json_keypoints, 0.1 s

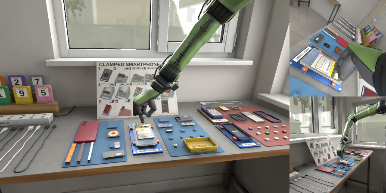R 280 -520 61, 0 0 -100, 100 0 0, 0, tips 22 44 80, 17 48 125, 6 44 75, -10 40 66. Base. Camera 383 94 375, -16 -93 -32, -99 17 2
{"arm": {"points": [279.8, -520.6, 180.9, 270.1, -520.2, 60.9, 290.1, -520.1, 61.0], "thumb": [21.9, 43.9, 80.3], "index": [17.2, 47.7, 124.5], "middle": [6.3, 43.9, 74.6], "ring": [-9.8, 40.5, 66.0]}, "base": [0.0, 0.0, 0.000]}

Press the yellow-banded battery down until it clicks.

{"arm": {"points": [279.9, -520.2, 180.8, 270.2, -520.1, 60.8, 290.2, -520.0, 60.8], "thumb": [21.3, 44.4, 80.6], "index": [17.6, 48.5, 124.8], "middle": [6.3, 43.2, 74.9], "ring": [-9.9, 40.3, 66.2]}}
